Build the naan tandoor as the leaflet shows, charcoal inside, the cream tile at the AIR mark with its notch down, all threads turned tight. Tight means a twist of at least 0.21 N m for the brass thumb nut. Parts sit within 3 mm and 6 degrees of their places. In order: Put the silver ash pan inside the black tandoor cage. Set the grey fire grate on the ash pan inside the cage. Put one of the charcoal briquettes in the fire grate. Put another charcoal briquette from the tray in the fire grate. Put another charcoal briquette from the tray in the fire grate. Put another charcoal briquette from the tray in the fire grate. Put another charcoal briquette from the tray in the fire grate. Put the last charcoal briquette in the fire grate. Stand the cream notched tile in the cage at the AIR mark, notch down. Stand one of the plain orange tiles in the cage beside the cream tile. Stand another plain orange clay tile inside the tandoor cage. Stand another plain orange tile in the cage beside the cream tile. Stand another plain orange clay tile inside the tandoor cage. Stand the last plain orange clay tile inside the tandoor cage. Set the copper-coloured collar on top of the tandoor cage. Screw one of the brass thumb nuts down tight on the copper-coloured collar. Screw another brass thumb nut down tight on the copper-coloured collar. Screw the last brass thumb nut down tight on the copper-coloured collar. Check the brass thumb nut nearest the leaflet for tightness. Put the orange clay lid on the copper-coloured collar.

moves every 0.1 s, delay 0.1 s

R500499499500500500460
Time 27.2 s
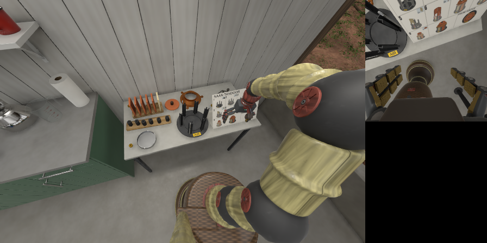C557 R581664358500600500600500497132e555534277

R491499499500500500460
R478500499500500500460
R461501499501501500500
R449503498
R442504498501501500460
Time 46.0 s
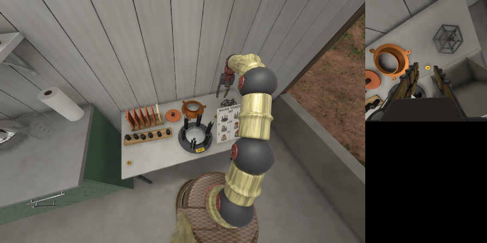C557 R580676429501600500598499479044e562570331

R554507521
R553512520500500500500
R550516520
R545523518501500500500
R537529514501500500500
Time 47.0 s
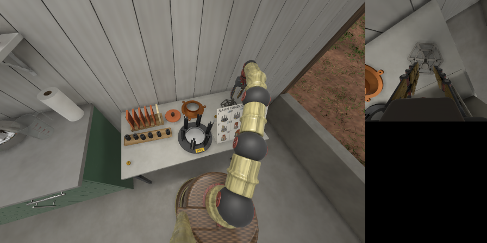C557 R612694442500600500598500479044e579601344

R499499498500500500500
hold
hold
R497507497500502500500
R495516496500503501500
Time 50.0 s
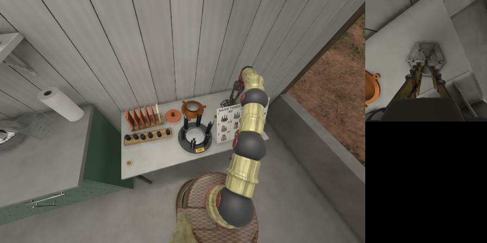C557 R611704442499600500597501477025e580605345

R498484498
R498469498500499500500
R498450498501497499500
R496442495500496499500
R493439493500496500500
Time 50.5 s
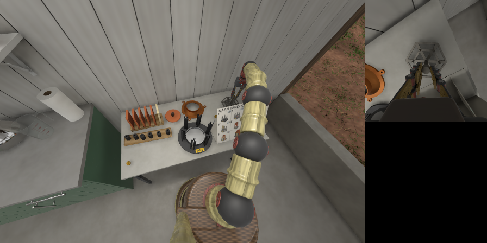C557 R610689441499600500598501480025e578596342

R491439492500496500500
R488441489500496500500
R485442485500495500500
R481444482500495500500
R478446479500495500500
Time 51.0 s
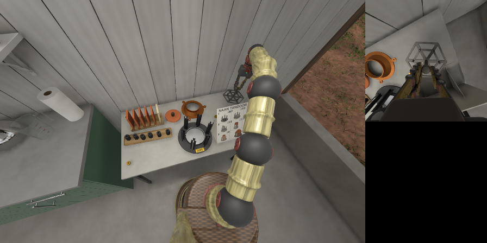C557 R604661435499600500599501488025e574578334

R474450476500495500500
R471454472500495500500
R467458469500494500500
R464461467499494500500
R462466465499494501500
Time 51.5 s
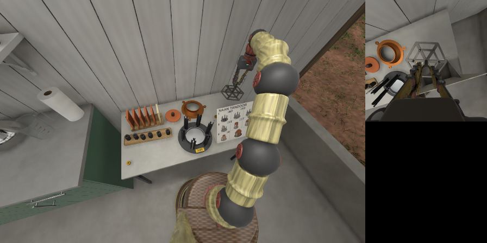C557 R590640422500600501600500497025e565557320

R461471464499494501500
R461476463500494500500
R460479462500494500500
R458483460499495500500
R457484460499495501500
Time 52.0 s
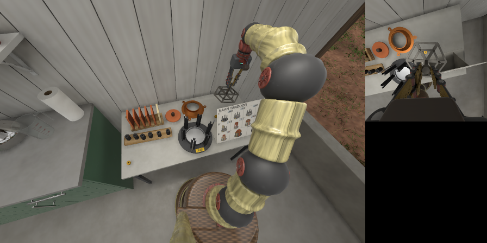C557 R571629404500600501600500507025e555542301

R458488460499494501500
R458490460500494501500
R458493460500494501500
R457495459499495500500
R458499459499495500500
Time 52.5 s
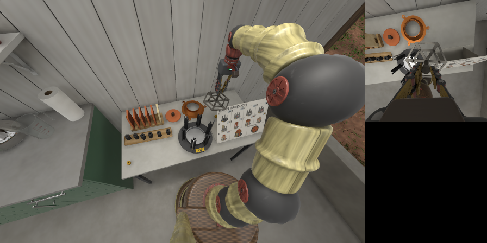C557 R549626384500600500599500517025e547533282

R458504460499495501500
R460512461499495501500
R462518463499495501500
R466527467499495501500
R471536472499495501500
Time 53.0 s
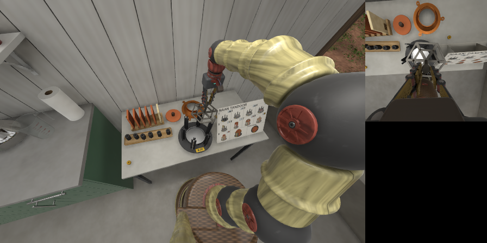C557 R530634366500600500597500526025e543530268

R480544479500496501500
R487546486500496501500
R494540492
R498530497
R501515498500499500500
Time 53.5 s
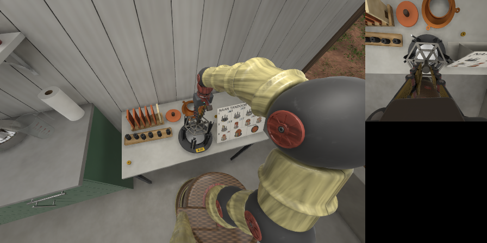C557 R523655360499600500595501531025e541533272

hold
hold
R501496499
hold
hold
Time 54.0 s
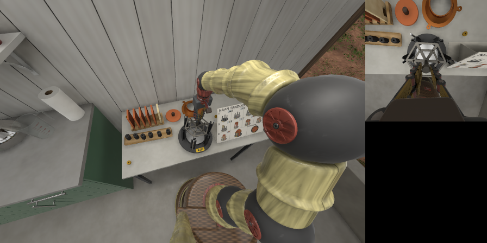C557 R523657360499600500595501532025e541533273

hold
R502498500
R503498500
hold
hold
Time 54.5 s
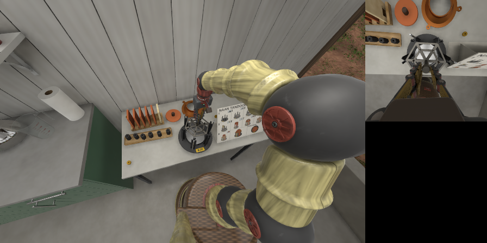C557 R524657360499600500595501531025e541533273

hold
R501488499
R501480499
R502478499500499500500
R502487497499497500500
R502499498
